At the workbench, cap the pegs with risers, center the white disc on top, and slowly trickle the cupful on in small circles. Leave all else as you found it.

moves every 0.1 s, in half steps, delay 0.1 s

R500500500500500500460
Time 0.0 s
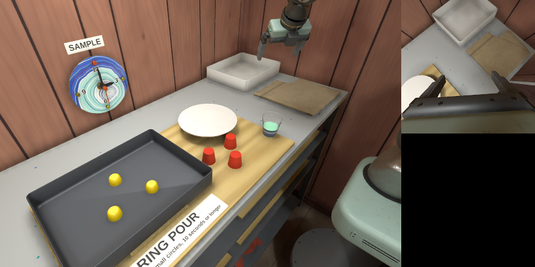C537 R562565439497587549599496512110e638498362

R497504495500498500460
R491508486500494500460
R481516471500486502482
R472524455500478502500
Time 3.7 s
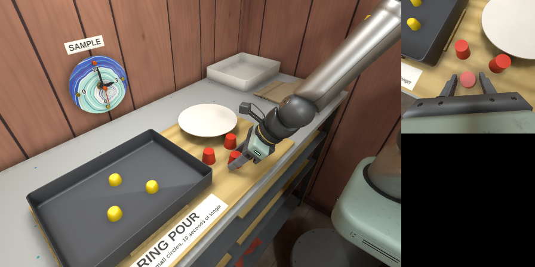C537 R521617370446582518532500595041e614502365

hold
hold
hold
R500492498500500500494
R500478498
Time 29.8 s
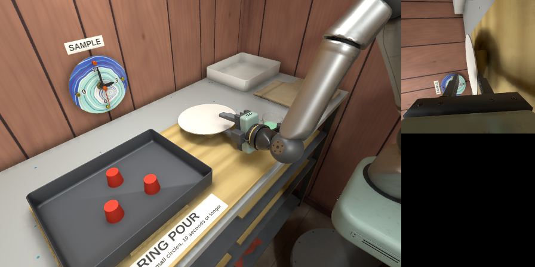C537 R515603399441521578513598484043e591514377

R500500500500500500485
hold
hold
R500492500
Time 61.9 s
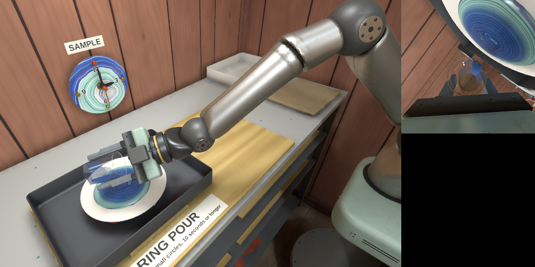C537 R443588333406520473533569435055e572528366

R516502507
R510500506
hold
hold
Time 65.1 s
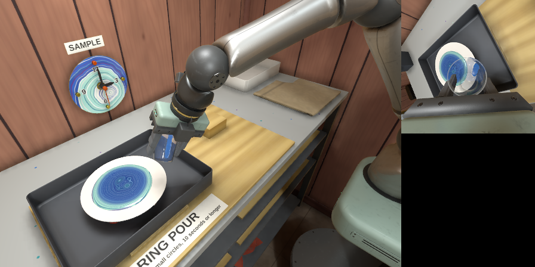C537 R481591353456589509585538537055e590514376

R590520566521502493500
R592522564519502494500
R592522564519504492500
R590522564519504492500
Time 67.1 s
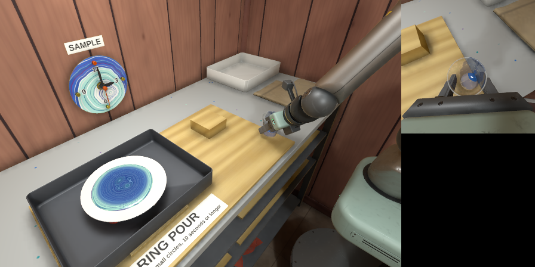C537 R556616406474577559592500540055e626499366

R500500498500500500525
hold
hold
hold
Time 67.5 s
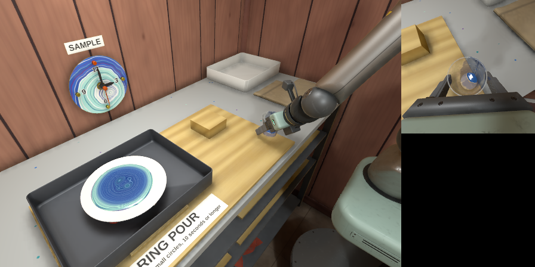C537 R556616406474577559592500540080e626499366

R500498500
R500486502
R500470502
R500444500
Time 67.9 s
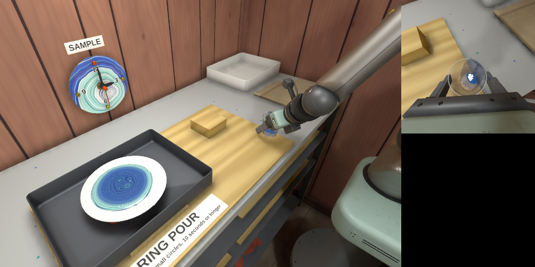C537 R556612406474577559592500540080e629499364

R500422498
R502412491
R505418487
R505438487
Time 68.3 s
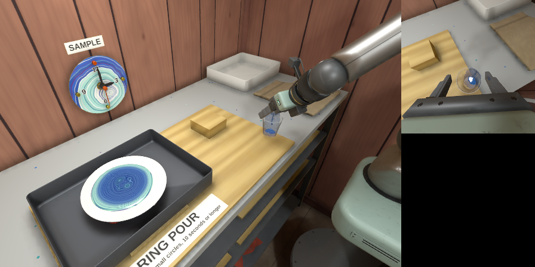C537 R556597405474577559592501540080e641498357

R504462491
R502484498
R500496500
R500500500
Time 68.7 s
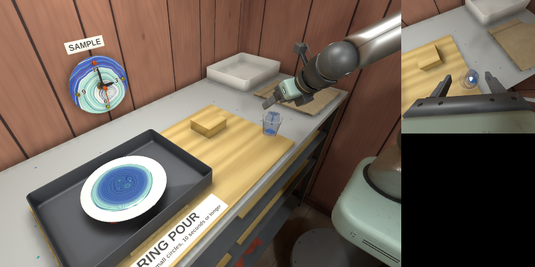C537 R557589403474577559592500540080e648499353

hold
hold
hold
hold
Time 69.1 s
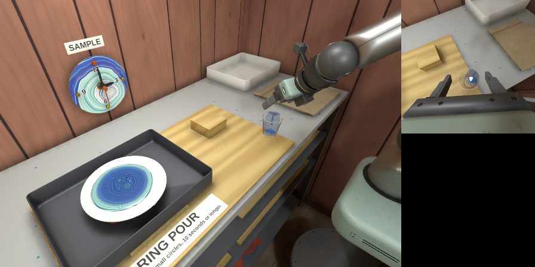C537 R557589403474577559592500540080e649499353

hold
hold
hold
hold
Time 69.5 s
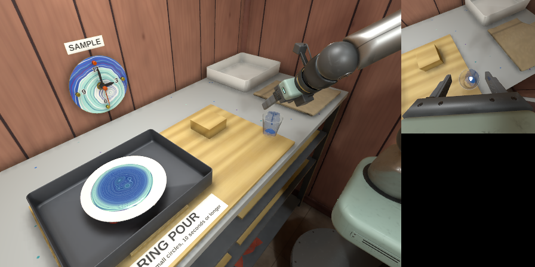C537 R557589403474577559592500540080e648499353

hold
hold
hold
hold
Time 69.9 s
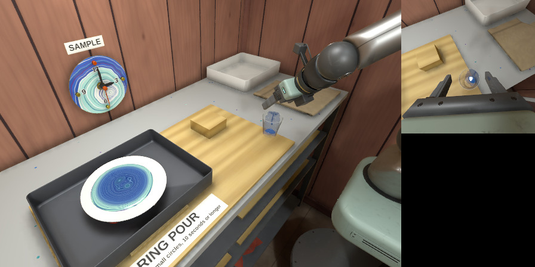C537 R557589403474577559592500540080e648499353

hold
hold
hold
hold
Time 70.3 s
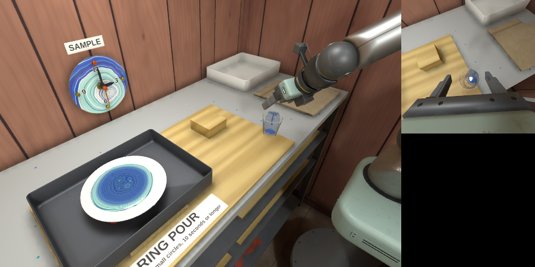C537 R557589403474577559592500540080e648499353

done
